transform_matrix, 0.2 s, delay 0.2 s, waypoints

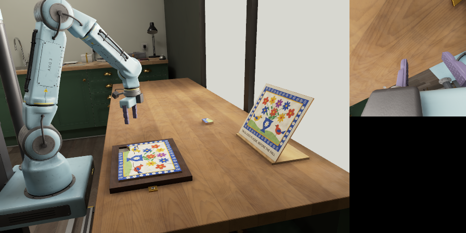R 382 183 79, 0 0 -100, -47 -88 0, 65. Base. Camera 358 -869 397, 18 94 -30, 98 -20 -5
matrix: 0.882 -0.471 0.000 0.382 -0.471 -0.882 -0.002 0.183 0.001 0.002 -1.000 0.079; gripper: 0.065
base: 0.000 0.000 0.000

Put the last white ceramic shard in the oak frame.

matrix: 0.888 -0.459 0.005 0.381 -0.459 -0.888 -0.001 0.182 0.005 -0.002 -1.000 0.079
base: 0.000 0.096 -0.001
